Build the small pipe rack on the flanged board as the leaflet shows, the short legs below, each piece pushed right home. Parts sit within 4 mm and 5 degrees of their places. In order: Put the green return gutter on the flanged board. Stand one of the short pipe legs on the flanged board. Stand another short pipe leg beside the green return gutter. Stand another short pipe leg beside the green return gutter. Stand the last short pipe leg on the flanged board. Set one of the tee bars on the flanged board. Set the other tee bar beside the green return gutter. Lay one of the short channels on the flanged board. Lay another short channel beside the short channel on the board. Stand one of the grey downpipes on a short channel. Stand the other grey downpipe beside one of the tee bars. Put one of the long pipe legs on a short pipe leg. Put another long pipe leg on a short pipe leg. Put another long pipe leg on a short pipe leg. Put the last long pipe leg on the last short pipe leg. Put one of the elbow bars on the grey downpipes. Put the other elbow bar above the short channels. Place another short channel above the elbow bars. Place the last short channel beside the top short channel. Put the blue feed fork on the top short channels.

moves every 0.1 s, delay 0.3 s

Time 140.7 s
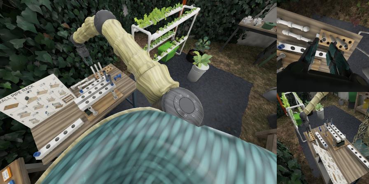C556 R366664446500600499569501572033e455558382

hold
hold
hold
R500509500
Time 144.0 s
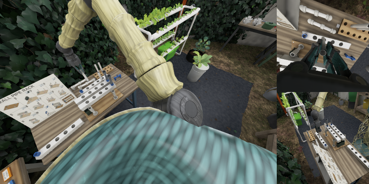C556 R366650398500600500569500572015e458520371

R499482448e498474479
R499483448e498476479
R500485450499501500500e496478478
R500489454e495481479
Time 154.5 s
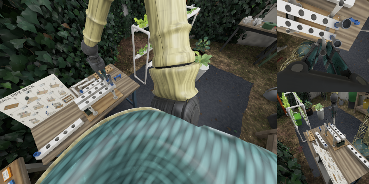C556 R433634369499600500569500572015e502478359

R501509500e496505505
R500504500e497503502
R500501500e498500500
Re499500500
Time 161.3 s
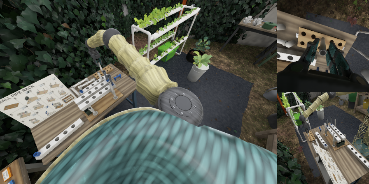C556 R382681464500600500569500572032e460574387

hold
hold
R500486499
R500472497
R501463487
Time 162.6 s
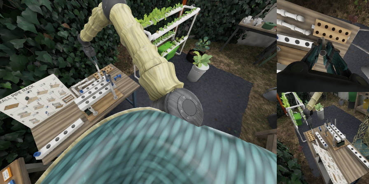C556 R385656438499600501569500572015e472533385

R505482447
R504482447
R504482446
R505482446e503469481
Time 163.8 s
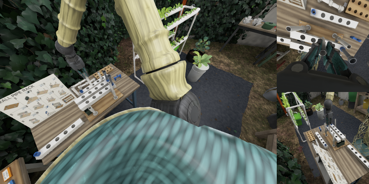C556 R392634369500600501569500572015e475489358

R504493444e492482471
R505498445
R505504447
R504515457
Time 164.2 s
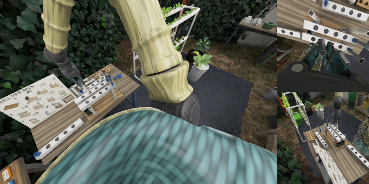C556 R394629345500600501570499572015e472480345

R502523468
R500523483
R500517495
R500510500
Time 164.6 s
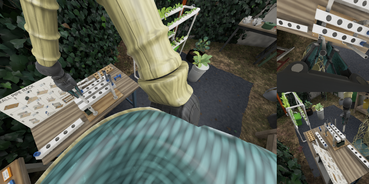C556 R396635326500600501569499572015e462477333

R501505500500500501500
R500502499
hold
hold
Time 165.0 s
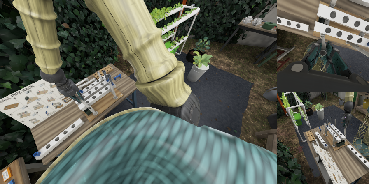C556 R396640324500600500570500572015e458480331

hold
hold
hold
R501510500e493507503
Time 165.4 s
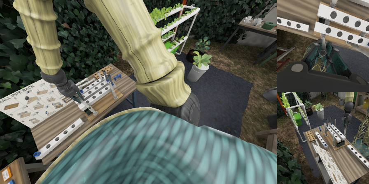C556 R396641324500600500570500572015e458480331

R501520500500500499500
R500523500
R500520500
R500518500
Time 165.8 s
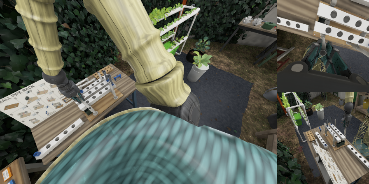C556 R397645324500600500570500572015e455482332

R501517499
R500512500
R500504500
hold
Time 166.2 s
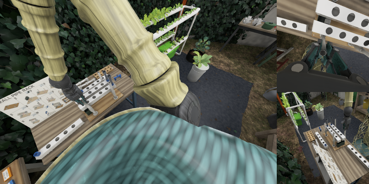C556 R397654324500600500570500572015e448488331

hold
R500503500500500500513
hold
hold
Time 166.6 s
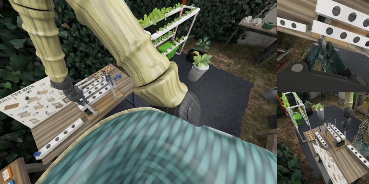C556 R397654325500600500570500572015e448488331

hold
hold
hold
hold
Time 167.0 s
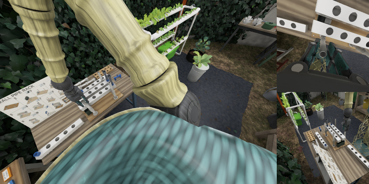C556 R397655324500600500570500572028e447488330

hold
hold
hold
hold
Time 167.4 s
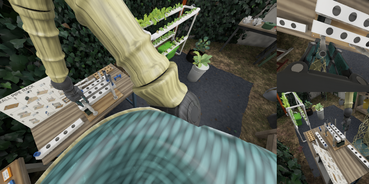C556 R397655324500600500570500572028e447488330

hold
R500486500
R500472501
R500463510499503499500e532483514
R500464520498508498500e535488524
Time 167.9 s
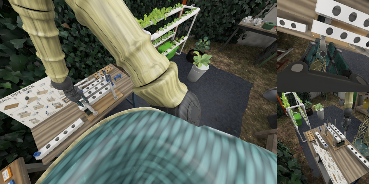C556 R397654324500600500570500572028e449486331

R498480532497513497500e526500530
R496498540496516497511
R494509542495517497500
R493512539495518497500
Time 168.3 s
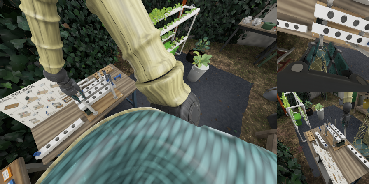C556 R396639331502600498575500566028e461482339

R493513536495518497500
R492513533495518498500
R491515532495518498500
R490515532495518499500e501525524
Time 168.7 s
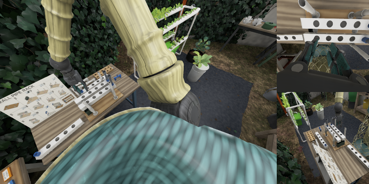C556 R393644350505599488591500541039e464491353

R489515531495518500500e503526524
R488515529495518500500e502526522
R487516528495518500500e500527521
R486516528495517500500e500527520
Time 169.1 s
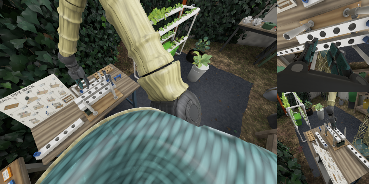C556 R390649363504598480598500518039e465502364

R485516528495517501500e501528519
R483516527495518501500e500528517
R483516527495518502500
R481517527495518502500
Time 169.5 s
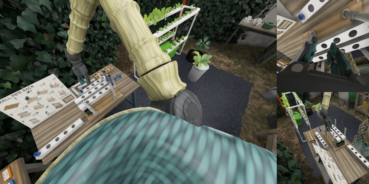C556 R384657375498596472600499491039e465515373

R480517526495518502500
R478517526496518503500
R476518527496518504500
R474518527496518504500
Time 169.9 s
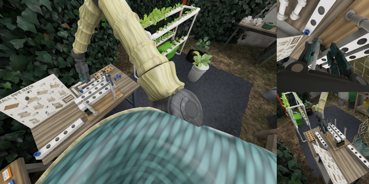C556 R376664387488593466593499464039e464528379

R471520527496518504500
R469522527497518504500e493539507
R470523524497516504500e492540505
R475522521498513504500
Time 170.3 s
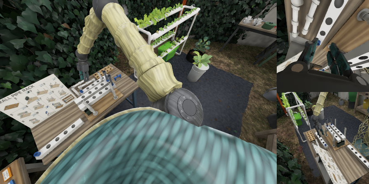C556 R363673401473589464578499438039e461543382

R483519512499507503500
R492515504500503502500
R497509499
R500504498
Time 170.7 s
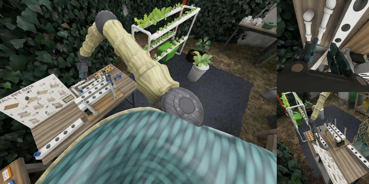C556 R353683410463587467565499424039e457558383

R500501499
hold
hold
hold
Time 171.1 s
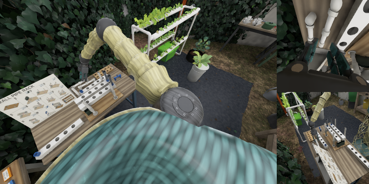C556 R352686410462586467565500424039e456561384

R499509499
R499520498
R499527498
R499527500
R500523500
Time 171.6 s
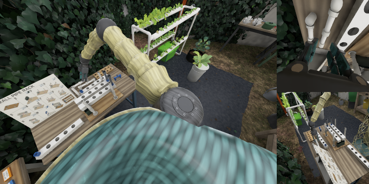C556 R352688410462586467565500424039e455564383

R501518500
R500510499
hold
hold
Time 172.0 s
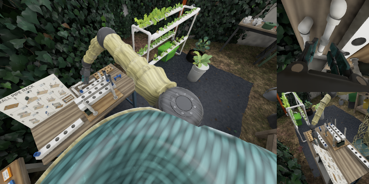C556 R352700410462586467565500424039e454573382

R501499499500500500461
hold
hold
hold
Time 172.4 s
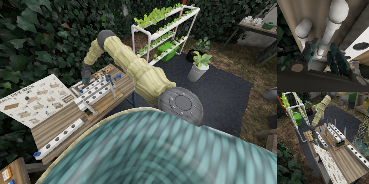C556 R352701410462586467565500424039e453574382

hold
hold
R502486499501499500500
R506471498501497500500
R515458496500492500500
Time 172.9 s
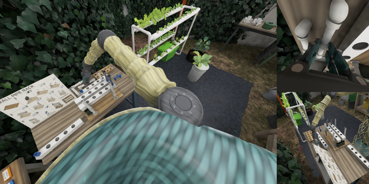C556 R352701410462586467565500424028e453574382

R525454492499487499500e523460509
R529453491499484499500
R531456491499482499500
R531458490499481499500
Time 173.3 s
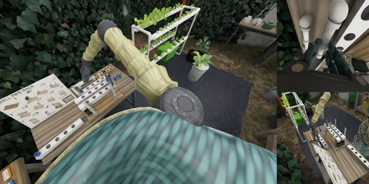C556 R358685408465587464573501431028e460558386

R531460490500481499500
R530462490500480499500
R530465491499480499500
R529467491499480499500
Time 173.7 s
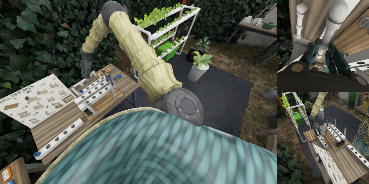C556 R373665404478587456590501457028e470542387

R528467492499480499500e518480501
R528467492500481499500
R528468491500481499500
R528468491500480499500
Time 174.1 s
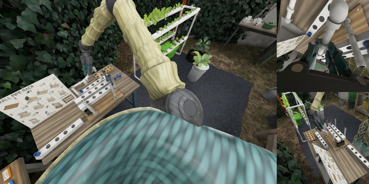C556 R384652401490587451598501481028e478531388

R527469491499480499500
R528470492499481499500
R528470492500480499500
R529470492500480500500e519481496
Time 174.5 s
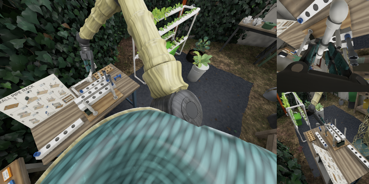C556 R397639397505587451600500510028e486521386

R529471491500481499500e521482497
R530472491499481499500
R531473491499480499500
R532477491500480499500
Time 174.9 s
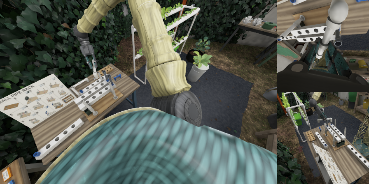C556 R409626394518587454593501538028e494512385

R532481490500481499500
R529496491500484499500e517493499
R524511493500488499500
R514518497500493499500
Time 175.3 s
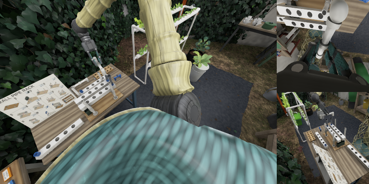C556 R423616390531587461578501563028e504504382

R504516499
R500510499500499500500
R499504498
hold
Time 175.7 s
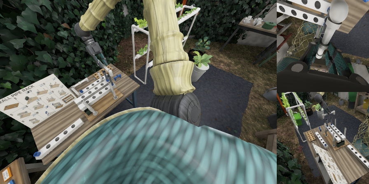C556 R430622388536587465570500572028e506505383

hold
R500500500
hold
R499500498
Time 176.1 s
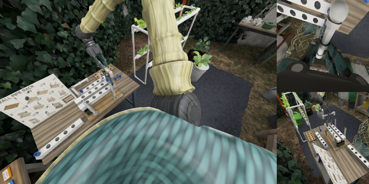C556 R430624388536587465569500572028e505505383

R491502490
R483507483499500500500
R482513484e482508501
R488518489e485511503
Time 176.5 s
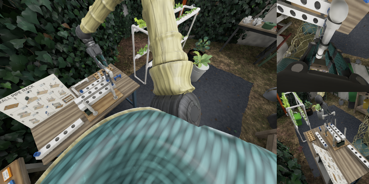C556 R427625385536587465570500572028e503505383

R495519495500501500500e490510503
R500518498e493510504
R500516499
R499517499
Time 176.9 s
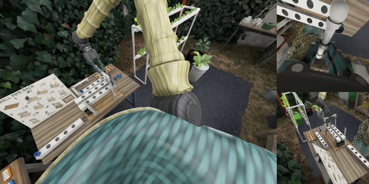C556 R423632382536586464570500571028e496509383

R499518499
R500518500
R501512500
hold
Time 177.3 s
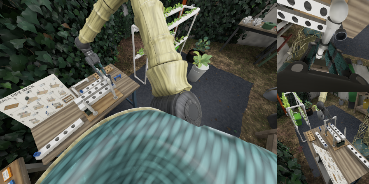C556 R423639382536586464570500571028e494513385

hold
hold
R500502500
R500501500500500500510
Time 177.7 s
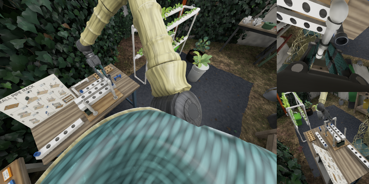C556 R423642382536586464570500571028e492514385

R501500500500500500507
R500500499
hold
R500499499
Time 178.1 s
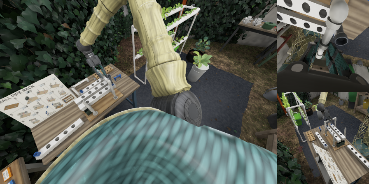C556 R423642382536586464570500571035e493514385

hold
hold
R500485500e507494499
R497471499500499500500e510487495
R485466497502494501500e498484490
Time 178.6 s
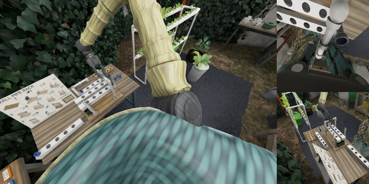C556 R423642382536586464570500571035e493514385

R472472496504489502500
R461489496504485503500
R457506497504482503504
R459516500505482503500
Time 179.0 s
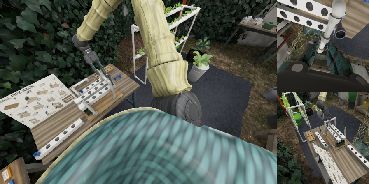C556 R418630381537587468565500576035e491508381

R462519502505482505500e465512491
R464520503505481506500e470514493
R465521503505481506500e472515493
R465523505504482506500
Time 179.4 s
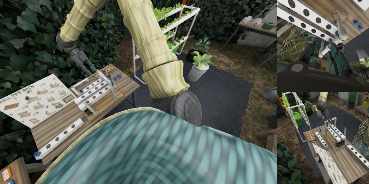C556 R401633381539591484544497590039e475511376

R466523507503482506500
R468523508503481506500
R469524508503481507500
R468524510503481507500e485520500
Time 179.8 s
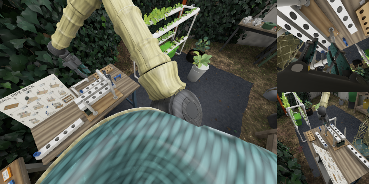C556 R386642383534594500518494598039e463518373

R468524511502481507500
R469525512502481507500
R469525514501482507500
R469525515501482508500
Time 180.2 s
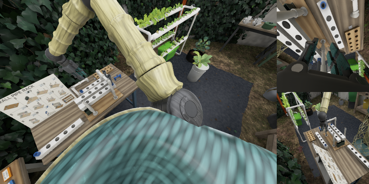C556 R371652387524597511490491599039e454527373

R469526516500481508500e494530507
R468527519500481507500e495535508
R468528521499481507500
R467530523499481507500
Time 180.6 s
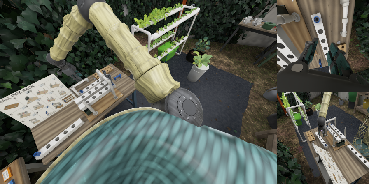C556 R358663393510598517464488593039e450539374

R467532524499482507500
R470531524499484507500
R476530522499487506500
R486524514499493504500e496536500
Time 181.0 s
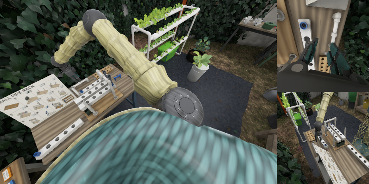C556 R343676402496599515441486579039e445558375

R494518506500497502500
R499510502
R500504500
hold
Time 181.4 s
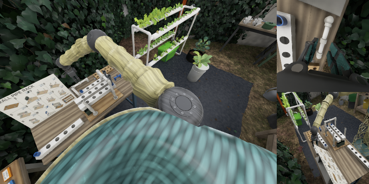C556 R334687409488599512430484569039e443573374

hold
hold
R500500500
R500502500
